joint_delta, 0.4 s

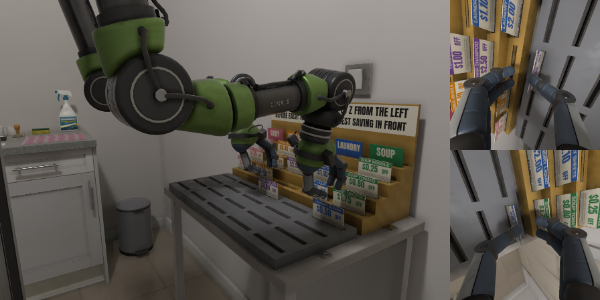R joints 2 4 93 10 -105 -1, 551 -195 80, 53 15 -83, 85 -10 52, 20, tips 0 -12 145, 12 25 147, -12 25 147. L joints -21 9 87 12 -100 22, 550 24 82, 53 -15 -84, -85 -9 -52, 20, tips 0 12 145, 12 -25 147, -12 -24 147. Torso joints 791. Base. Camera 23 -637 305, 50 84 -20, 86 -51 -1

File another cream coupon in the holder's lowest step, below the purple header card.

R505492434496572482499t500500500i500500500m500500500 L491500422500576490499t500500501i500500500m500500500 B500500500
